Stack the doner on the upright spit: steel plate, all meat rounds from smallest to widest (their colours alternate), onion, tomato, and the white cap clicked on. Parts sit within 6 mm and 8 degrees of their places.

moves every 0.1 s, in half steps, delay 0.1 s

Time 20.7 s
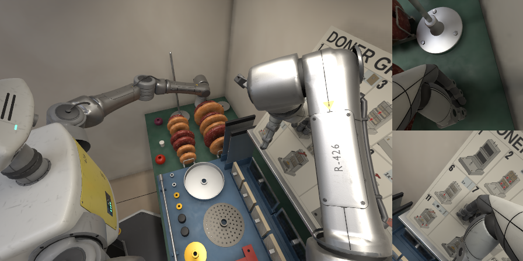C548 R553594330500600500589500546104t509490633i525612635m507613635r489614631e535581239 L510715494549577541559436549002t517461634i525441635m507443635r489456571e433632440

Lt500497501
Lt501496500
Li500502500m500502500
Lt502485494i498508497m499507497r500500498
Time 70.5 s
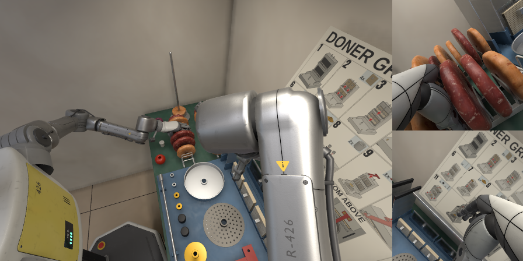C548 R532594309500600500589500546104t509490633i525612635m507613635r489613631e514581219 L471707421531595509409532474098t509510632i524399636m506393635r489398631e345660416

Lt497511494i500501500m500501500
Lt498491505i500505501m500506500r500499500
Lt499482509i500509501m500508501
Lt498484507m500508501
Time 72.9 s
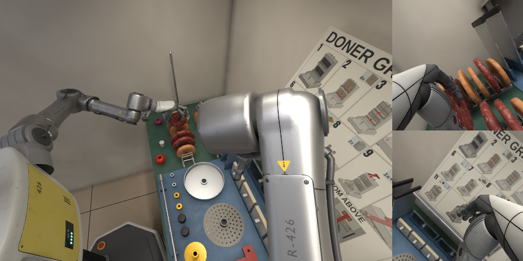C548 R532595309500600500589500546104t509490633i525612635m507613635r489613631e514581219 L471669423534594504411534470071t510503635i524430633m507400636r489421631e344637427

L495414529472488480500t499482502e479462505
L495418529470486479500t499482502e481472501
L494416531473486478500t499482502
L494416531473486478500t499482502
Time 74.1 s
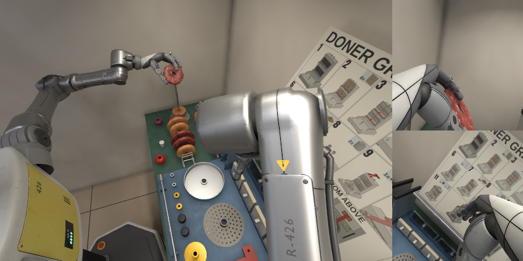C548 R532595309500600500589500546104t509490633i525612635m507613635r489613631e514581218 L470613446575558468443532425071t510503635i524430633m507400636r489421631e333620428

L490422552473486478500t499482502e513496505
L487436552473486478500t499482502e514512503
L487452552472486480500t499482502
L485468551472486480500t499482502
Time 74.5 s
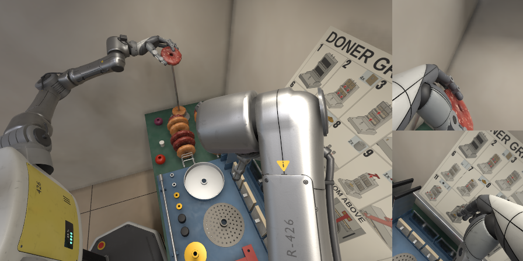C548 R532594309500600500589500546104t509490633i525612635m507613635r489613631e514581218 L468597458586538466455523413071t510503635i524430633m507400636r489421631e334618428

L485484549470486479500t499482502
L485500549470486479500t499482502
L484508546473488478500t499482502
L486516538477488483500t499483502
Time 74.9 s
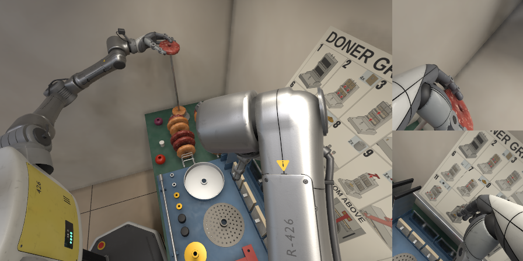C548 R532595309500600500589500546104t509490633i525612635m507613635r489613631e514581218 L466595469593517468467508406071t510503635i524430633m507400636r489421631e338628428

L486518529482490488500t499483502
L492510514489494491500t499482502
Lt499482502
Lt499482502
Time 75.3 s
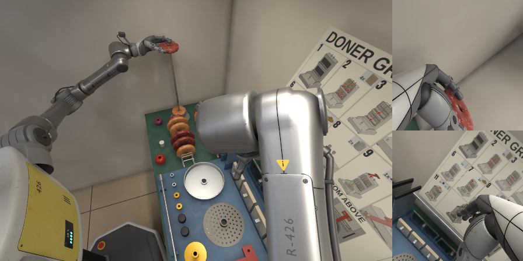C548 R532595309500600500589500546104t509490633i525612635m507613635r489613631e514581218 L464597476596505472472499404071t510503635i524430633m507400636r489421631e340638426

Lt499483502
Lt499483502
Lt499483502
L500500500t499482502
L501502503502500501500t499482502
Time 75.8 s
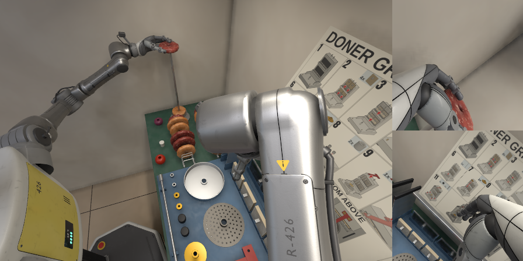C548 R532595309500600500589500546104t509490633i525612635m507613635r489613631e514581218 L464597476596505472472500404071t510503635i524430633m507400636r489421631e341638426

L501510503t499483502
L499520502t499483502
L498528499t499483502
L499530497t499483502
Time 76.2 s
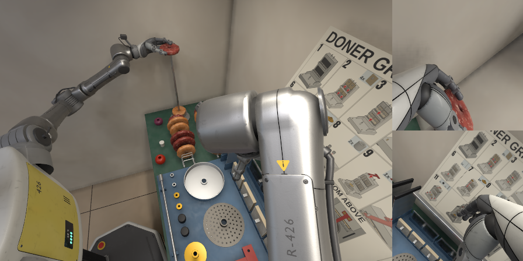C548 R532595309500600500589500546104t509490633i525612635m507613635r489613631e514581218 L464601477596506472472500404071t510503635i524430633m507400636r489421631e341639425

L500544496502500501500t499483502
L500570496501500503500t499483502
L500592496502500505500t499482502
L499600497t499482502e495540481
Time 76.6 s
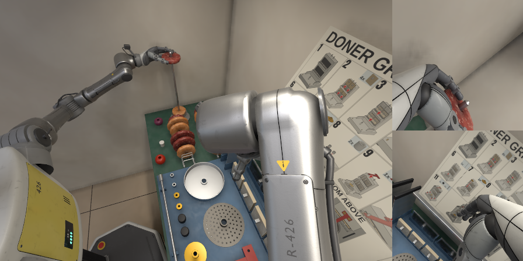C548 R532595309500600500589500546104t509490633i525612635m507613635r489613631e514581218 L465614477596508473473500404071t510503635i524430633m507400636r489421631e340645423

L499604497503500504500t499483502e495538479
L499606497502500505500t499483502e500538479
L500604496502500505500t499483502e502534480
L500606496502500505500t499483502
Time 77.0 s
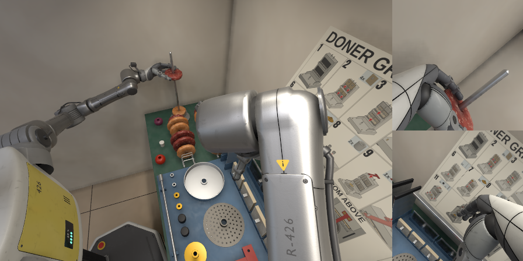C548 R532594309500600500589500546104t509490633i525612635m507613635r489613631e514581218 L465638477596511473472501404071t510503635i524430633m507400636r489421631e338654418

L500604496502500505500t499483502
L499606497502500505500t499483502
L499606497502500505500t499483502
L499604497501498507500t499483502
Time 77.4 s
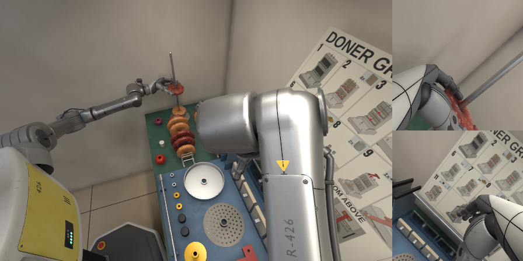C548 R532595309500600500589500546104t509490633i525612635m507613635r489613631e514581218 L465662477595515473472501404071t510503635i524430633m507400636r489421631e338660414

L499602497501498507500t499483502
L501596498502500505500t499482502
L501582498t499482502
L499562497t499482502
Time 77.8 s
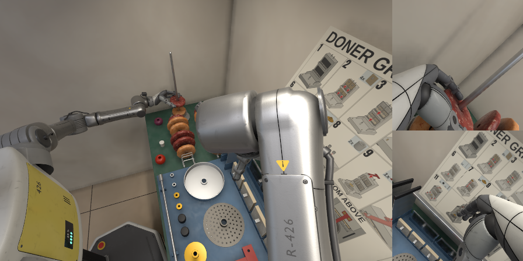C548 R532594309500600500589500546104t509490633i525612635m507613635r489613631e514581218 L465685477594519473472500404071t510503635i524430633m507400636r489421631e341663413

L499542497t499491501m500511499
L499522497t500501500m500501500
L499508497i500499500m500499500r500499500
L499504497
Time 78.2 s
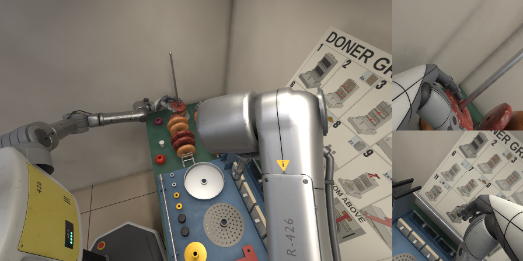C548 R532595309500600500589500546104t509490633i525612635m507613635r489613631e514581218 L465693477594519473472500404074t509505634i524430633m507399636r489421631e343662414

L501504498t500499500i500498500m500499500r500498500
L502506496i500498500r500498500
L500504496t500503498i500494500m500496500r500494500
L499500497t499510495i500485502m500492500r500487500
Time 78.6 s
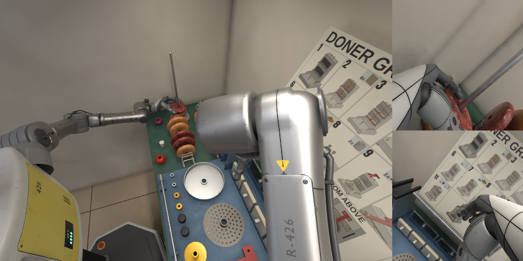C548 R532594309500600500589500546104t509490633i525612635m507613635r489613631e514581218 L465695476594519473472500404077t509506634i524428633m507397636r489419631e344662414

Lt498514493i501478502m500488498r500483500
Lt498515494i501474502m500488496r500473498
Lt499511496i501477501m500491496r500473497
L495496497t499506498i500484500m500496497r500475495
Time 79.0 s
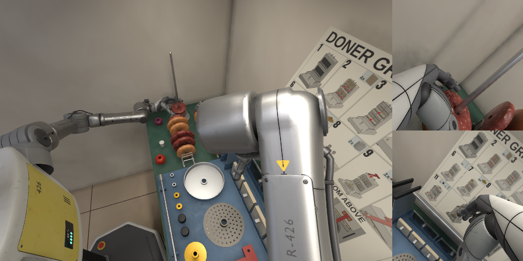C548 R532595309500600500589500546104t509490633i525612635m507613635r489613631e514581218 L465695477594519473472500404104t508521627i525402636m507384634r488395631e344662414

L479492500t500501499i500486496m500499499r500484496
L458482502502500501500i500490496m500501500r500497499
L441462488504502502500t501495501i500493497r500504501
L435448469506506506500t501495502
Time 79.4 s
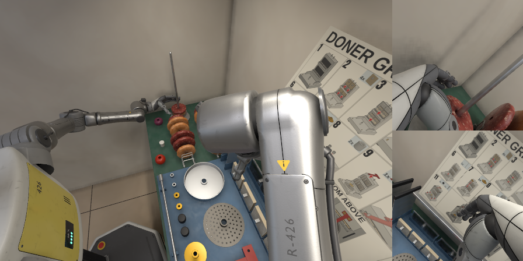C548 R532595309500600500589500546104t509490633i525612635m507613635r489613631e514581218 L459693477594520473473501404104t507523626i525384633m507382632r488378627e340660414

L447444450511512513500t501495503
L467450440518516521500t501495503
L482458437520518525500t500497501i500502501m500501501
L490464435523520524500t500492502i500504502m500503501
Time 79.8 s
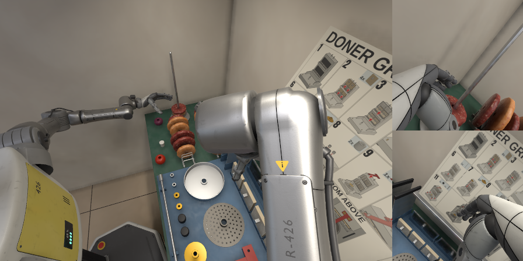C548 R532594309500600500589500546104t509490633i525612635m507613635r489613631e514581218 L449683467588534468464506407104t508517629i525383632m507382632r489381628e324655411

L497466435524522522500t500499501i500499500m499500500
L505468432524522522500i500498499m500499500
L513470432524520522500
L520472431527520522500e504468518
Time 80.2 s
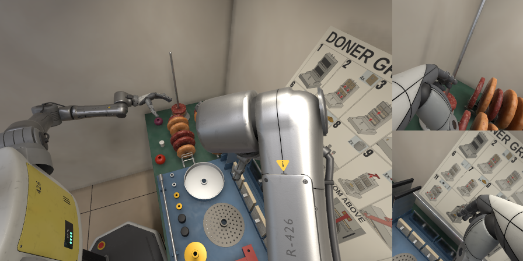C548 R532594309500600500589500546104t509490633i525612635m507613635r489613631e514581219 L448677453576555464449515415104t508515631i525383633m506383633r489382628e317646412

L528476429528520520500e513472521
L535480428527518517500e525486521
L544482428527518517500e536496522
L551484428529520518500e550502525
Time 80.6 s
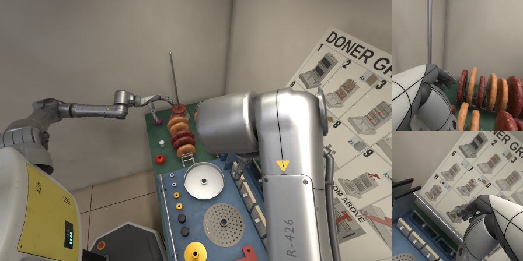C548 R532595309500600500589500546104t509490633i525612635m507613635r489613631e514581219 L454674438562572469436523427104t508515631i525382632m507382633r489382628e319642415

L556488424530520516500e561508527
L559490423531518515500e568512526
L556494424529518514500
L551496421529518514500
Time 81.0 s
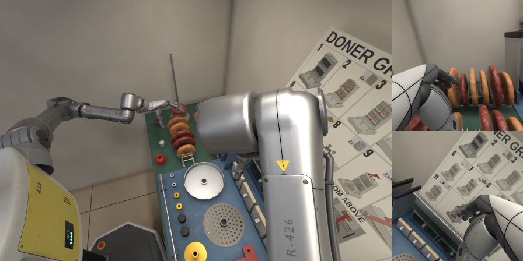C548 R532595309500600500589500546104t509490633i525612635m507613635r489613631e514581219 L466672423548585479424529442104t508515631i525382632m507382633r489382628e331644420

L545502419530518516500
L537506420530518516500
L528512417530518516500
L519516417530516516500
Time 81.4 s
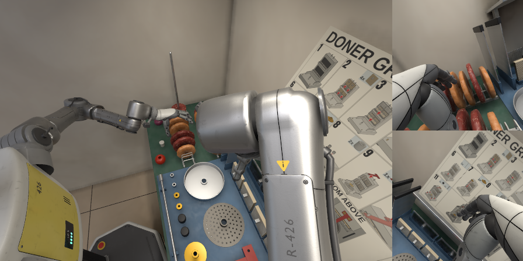C548 R532595309500600500589500546104t509490633i525612635m507613635r489613631e514581219 L475674406536593494414531460104t508515631i525382632m507382633r488382628e348648424

L509520425525514514500
L502520442519512511500
L498512467511506506500
hold
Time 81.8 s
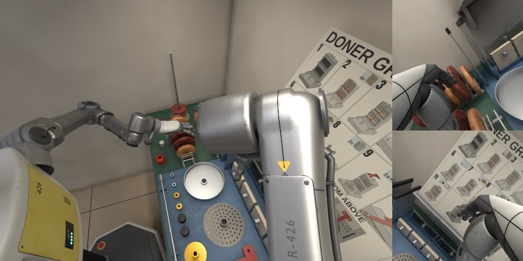C548 R532595309500600500589500546104t509490633i525612635m507613635r489613631e514581219 L476678393527596508408528474104t508515631i525382632m507382633r489382628e361653422

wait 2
L498498499
hold
L498498499
hold
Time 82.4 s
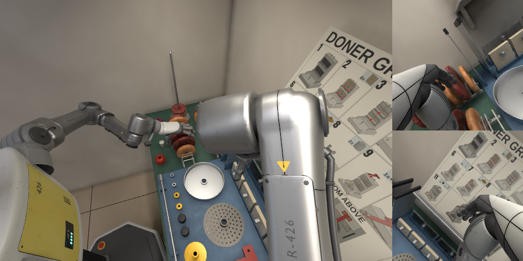C548 R532595309500600500589500546104t509490633i525612635m507613635r489613631e514581219 L476679392527596508408528474104t508515631i525382632m507382633r488382628e361654422

hold
L502526501
L504554502e496522486
L506572501500502500500e493532480
L506578501e494540474
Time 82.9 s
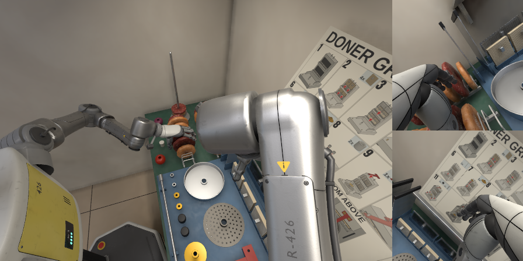C548 R532595309500600500589500546104t509490633i525612635m507613635r489613631e514581219 L477686393527596508408528474104t508515631i525382632m507382633r488382628e361656421

L506574501500500500500e497540473
L504566500
L504552500
L503540499
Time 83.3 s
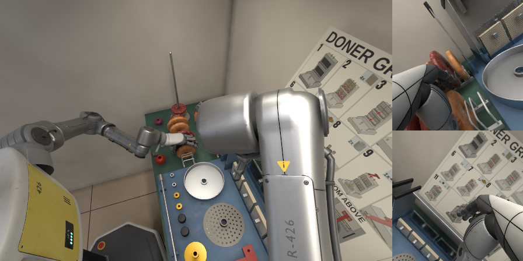C548 R532595309500600500589500546104t509490633i525612635m507613635r489613631e514581219 L478702393526596508407527474104t508515631i525382632m507382633r488382628e359664415

L502520501
L500504500
L498498499
Lt500497501i500502501m500503501r500501501
Lt501494503i500506503m500506502r500505503
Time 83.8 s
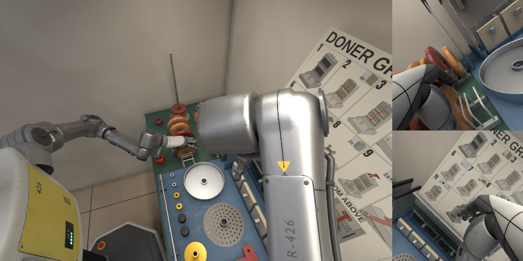C548 R532595309500600500589500546104t509490633i525612635m507613635r489613631e514581219 L479706394526596508407527474104t508515631i525382632m507382633r488382628e359667413

Lt501491503i500509503m500509502r500508503
Lt502489502i500511502m500511501r500510502
Lt502490501i500510501m500504501r500511501
Lt501494500i500509500m500497500r500511500
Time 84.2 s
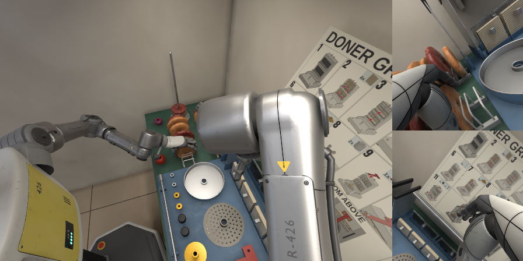C548 R532595309500600500589500546104t509490633i525612635m507613635r489613631e514581219 L479706394526596508407527474097t509505634i525393635m507390635r489391631e359667413

Lt499508498r500510500
Li500505500r500504500
Lt500493501i500501500m500503500r500499500
Lt501479503i500505501m500506501r500498500
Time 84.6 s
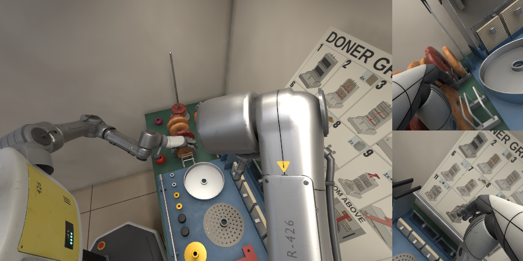C548 R532595309500600500589500546104t509490633i525612635m507613635r489613631e514581219 L479706394526596508407527474101t509511632i525401635m507387635r489401631e359667413

Lt500502500i500502500m500501500r500501500
Lt500497501m500502501
Lt500488501i500504500m500506501
Lt501476501i500509500m500508501
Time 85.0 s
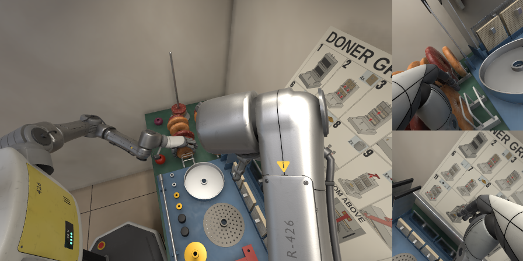C548 R532595309500600500589500546104t509490633i525612635m507613635r489613631e514581219 L479706394526596508407527474092t510505634i525404635m507389635r489401631e359667413

Lt501475501i500511500m500508500
Lt500478501m500511501
Lt500480500i500506500m500516501r500503500
Lt499481500i500505500m500519501
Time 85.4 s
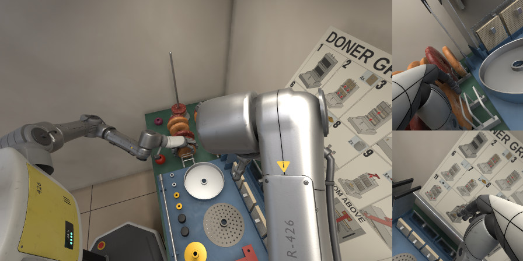C548 R532595309500600500589500546104t509490633i525612635m507613635r489613631e514581219 L479706394526596508407527474080t511496635i525414636m507386635r489401631e359667413

Lt499481499
Lt499481499m500520501r500502500
Lt499481499
L498494499t499481499m500521500
L498468499t499481499m500520500r500501500
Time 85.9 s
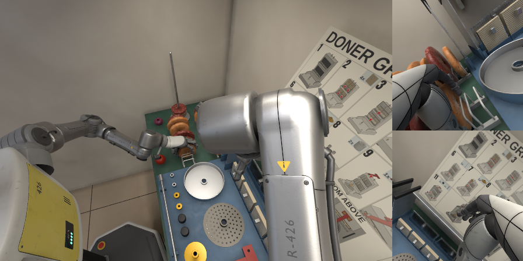C548 R532595309500600500589500546104t509490633i525612635m507613635r489613631e514581219 L479706394526596508407528474077t511495634i525417636m507387635r489405631e359667413

L498438499t498481499
L499410497t498482499m499517500e520452534
L499392497t498485500i500499500m500513501
L498388504498500499500t498487500i500497500m500512501
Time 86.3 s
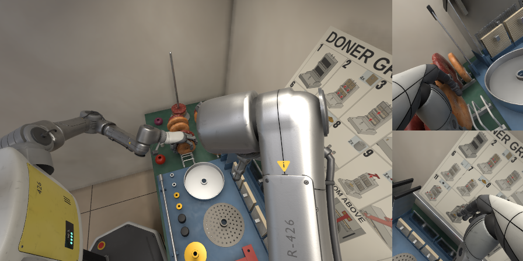C548 R532595309500600500589500546104t509490633i525612635m507613635r489613631e514581219 L479695394526596508407528474077t511496634i525419636m507388635r489406631e360662417

L496392511495498497500t497490500i500496500m500511501
L497400530486494488500t497488500m500515501
L495410550478490481500t498484500i500501500m500516501
L494420561475488479500t498482500i500503500
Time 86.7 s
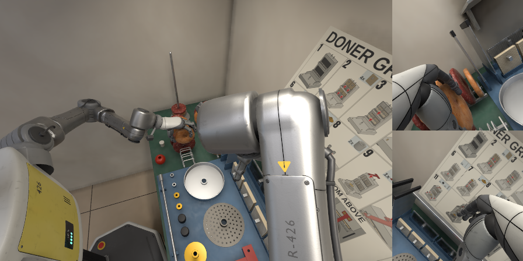C548 R533595309500600500589500546104t509490633i525612635m507613635r489613631e514581218 L479672397530595503409530470080t511497634i525415636m507388635r489406631e361650424

L492422564474486477500t498480499i500504499m500517500r500501500e454466509
L492422564474486477500t498481499e458470506
L491424561474486477500t497483500i499500500m500514501e464476503
L489424560474486477500t497486500i500498501m500513501
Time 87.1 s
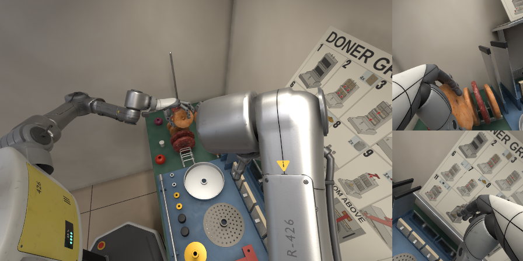C548 R532594309500600500589500546104t509490633i525612635m507613635r489613631e514581218 L478655410545588488418536455077t511497634i525419635m507388635r489406631e351642427

L488422562474488477500t497489500i500496501m500512501
L488420562473488478500t497490500
L487422561473486478500t497490500i500497500
L485420560473486478500t497490500
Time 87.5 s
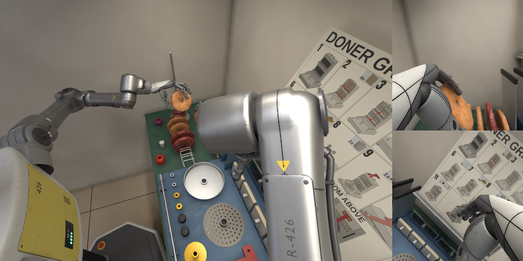C548 R532594309500600500589500546104t509490633i525612635m507613635r489613631e514581218 L477638424561576476429538441080t511498634i524416636m507388635r489407631e343636427

L485420560473488478500t497487500i500500499m500514501
L482418561473488478500t497484500i500502500m500515501
L478416561473486478500t497482500i500503500
L476416560472488480500t497482500
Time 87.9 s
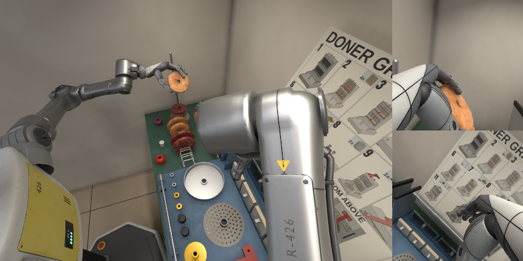C548 R532595309500600500589500546104t509490633i525612635m507613635r489613631e514581218 L475620437574559468441534427081t511499633i524415635m507389635r489407631e339633427

L476420560472488480500t497483500
L475426562472488480500t496484500m501512501
L475436562472488480500t496486500i500499500
L475450562472486480500t496487500i500498500m501511501
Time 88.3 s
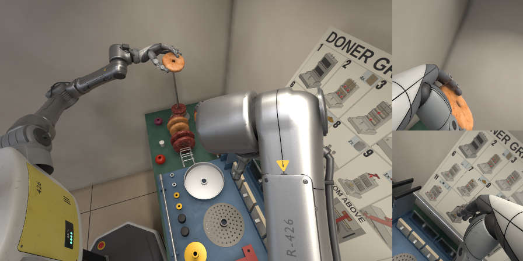C548 R532595309500600500589500546104t509490633i525612635m507613635r489613631e514581218 L470603451585539464452525416079t511498634i524417636m507389635r489407631e338630427

L477466563471484482500t496488500e514520499
L481484563471484482500t496488500i500498500m500513501e518530496
L482496561474484481500t496486500i500500499m500514501
L487510552476486485500t496485500i500501500
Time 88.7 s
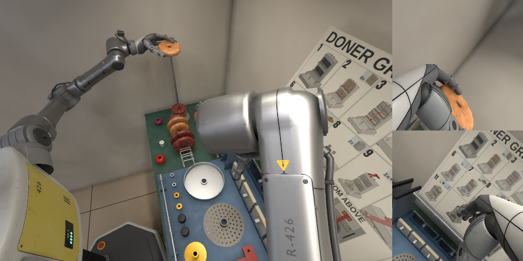C548 R532594309500600500589500546104t509490633i525612635m507613635r489613631e514581218 L466595466592519467464511407080t511499634i524415636m508388635r489407631e340634427

L490518538482488488500t496483500i500502500m500515500
L494512519490492492500t496483500
Lt496483500
L499494497500500500500t496484500m500512501
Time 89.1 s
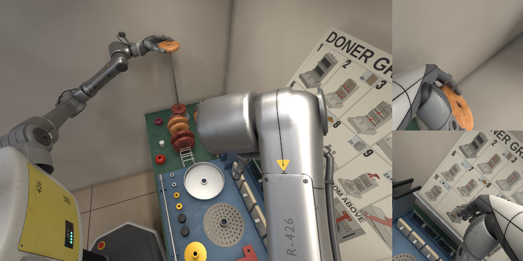C548 R532595309500600500589500546104t509490633i525612635m507613635r489613631e514581218 L464598476596506473473500404079t511498634i524417635m507389635r489407631e343642425

Lt496485500i500499500
Lt496486500i500498500m500511501
Lt495487500
Lt495487500m501513501
